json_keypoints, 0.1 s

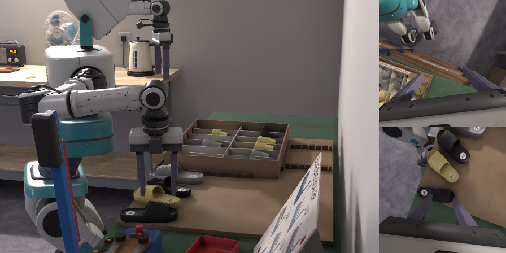R 170 -598 97, 4 12 -99, 96 -29 0, 68. L 393 272 250, 0 0 -100, 0 100 0, 128. Base. Camera -129 -1939 626, 27 93 -26, 96 -28 -1
{"right": {"points": [165.5, -612.4, 216.4, 128.0, -585.7, 97.2, 212.0, -611.1, 97.4]}, "left": {"points": [392.9, 272.4, 370.3, 392.9, 346.4, 250.3, 393.1, 198.4, 250.3]}, "base": [0.0, 0.0, 0.000]}

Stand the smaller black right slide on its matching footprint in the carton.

{"right": {"points": [166.4, -611.8, 202.4, 128.8, -585.0, 83.2, 212.7, -610.4, 83.3]}, "left": {"points": [392.9, 272.5, 370.2, 393.0, 346.5, 250.2, 393.2, 198.5, 250.2]}, "base": [0.1, 0.0, 0.000]}
